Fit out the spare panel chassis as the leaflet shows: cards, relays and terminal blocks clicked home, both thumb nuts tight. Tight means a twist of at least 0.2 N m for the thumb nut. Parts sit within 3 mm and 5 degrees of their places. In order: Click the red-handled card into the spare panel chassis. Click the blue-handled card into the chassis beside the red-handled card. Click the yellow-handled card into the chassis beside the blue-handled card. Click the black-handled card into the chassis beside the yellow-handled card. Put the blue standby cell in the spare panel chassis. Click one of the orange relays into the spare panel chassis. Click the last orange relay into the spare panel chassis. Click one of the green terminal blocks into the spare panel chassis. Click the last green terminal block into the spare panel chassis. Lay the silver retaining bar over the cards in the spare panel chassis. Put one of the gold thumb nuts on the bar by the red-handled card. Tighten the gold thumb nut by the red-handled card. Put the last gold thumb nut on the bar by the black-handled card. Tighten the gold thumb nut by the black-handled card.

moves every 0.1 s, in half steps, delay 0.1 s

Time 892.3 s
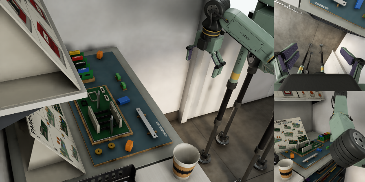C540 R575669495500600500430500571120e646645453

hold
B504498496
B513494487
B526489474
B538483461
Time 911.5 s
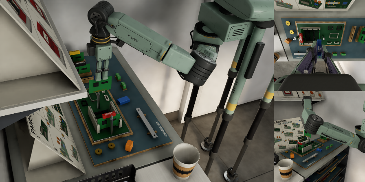C540 R481677480500600501459499591011e562647462

R529568437e554512484
R515564469e538506491
R508548486
R502526499
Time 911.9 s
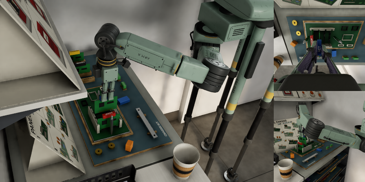C540 R486690469500600500459500591011e573650457

hold
hold
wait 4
R498508499498500499500
R499518498
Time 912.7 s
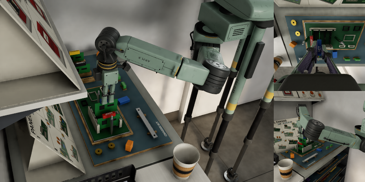C540 R487692469500600500459500591011e574651457

R500526500498500499500
R502530501
R498534499
R499536498
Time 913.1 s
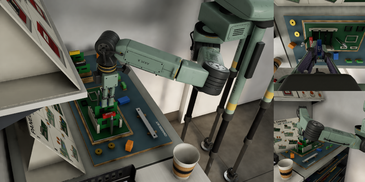C540 R487697469500600499459501591011e574654456

R498532499
R500530500
R500526500
R501524498
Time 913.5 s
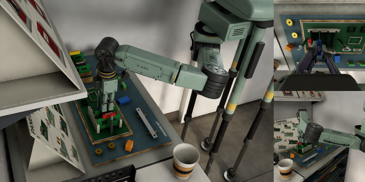C540 R487702469501600499459501591011e574656456

R499522498
R498524499
hold
hold
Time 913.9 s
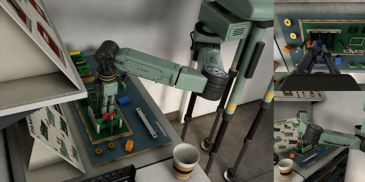C540 R487705469500600499459501591011e575657455

R498506499
R500496500
R500494500
hold
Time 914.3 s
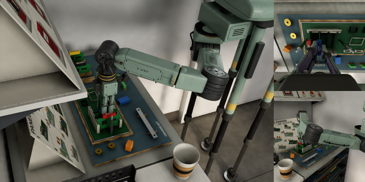C540 R487705469500600499459501591011e575657455

hold
R498496499500500500514
R498500499500500500508
hold
hold
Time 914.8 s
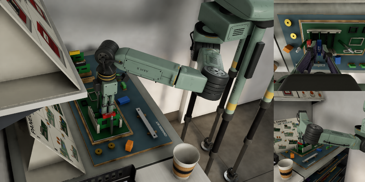C540 R486705469500600499459501591018e574657455

hold
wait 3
R502482501
R499464502
R491450516
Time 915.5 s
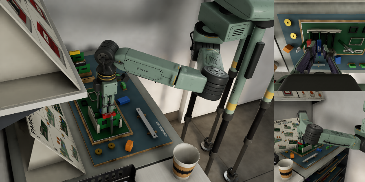C540 R486702469500600499459501591019e574655456

R481450538500500500513
R467462570
R454476593
R449492604
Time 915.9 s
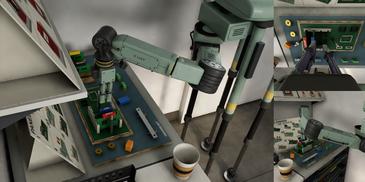C540 R482693479500600499459501591026e565650459

R448500610
R449504611
R448506608502500501500
R448508610
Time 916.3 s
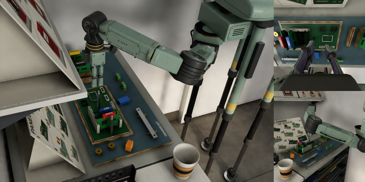C540 R472693499501600498459502591032e553648464

R448510608
R448510610
R448508608e426494561
R448508608e428494568
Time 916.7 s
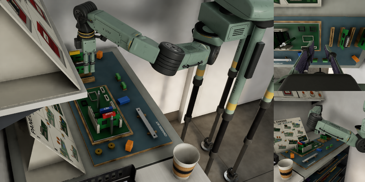C540 R461695523501600499459501591032e536647475

R448508608
R448510608501500502500
R449510606
R452512603
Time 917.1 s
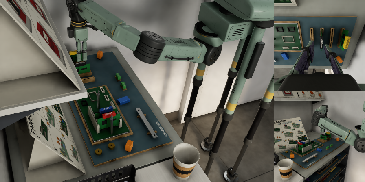C540 R449697549501600499459501591032e517648495

R454514595502500501500
R464516571
R476516550
R488512522
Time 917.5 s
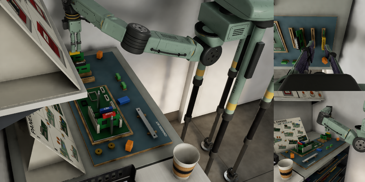C540 R441699566501600500459501591032e509650508

hold
hold
hold
hold
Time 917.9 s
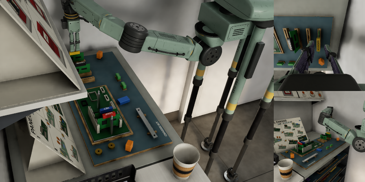C540 R440701569500600500459500591032e508651510

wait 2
R502514499
R505528497500502500500
R503536497
R501530498
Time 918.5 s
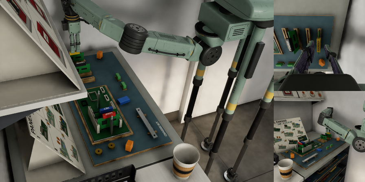C540 R440704568500600500459500591032e508652509

R500518500
hold
hold
R500500500500500500468
hold
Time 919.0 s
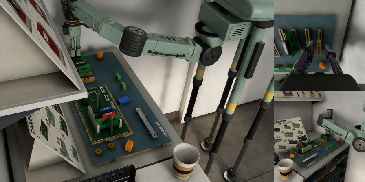C540 R440708568500600500459500591032e508654508

hold
hold
hold
hold
